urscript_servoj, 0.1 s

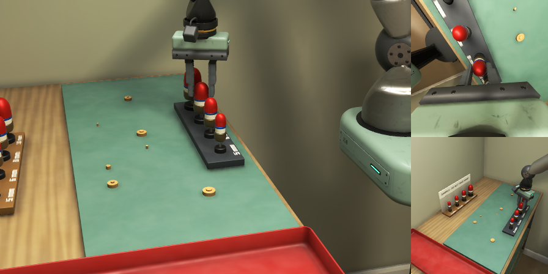R joints 38 16 27 120 -10 46 106, 440 -102 959, 0 0 -100, 93 -36 0, 32. Torso joints 498. Camera 738 1160 1435, -22 -89 -41, -97 24 -1
servoj([0.6584, 0.2746, 0.4632, 2.0977, -0.1671, 0.8065, 1.8434])
rq_move(182)
set_torso([0.498])

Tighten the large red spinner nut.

servoj([0.5830, 0.2649, 0.3743, 2.0982, -0.1305, 0.8026, 2.3053])
rq_move(252)
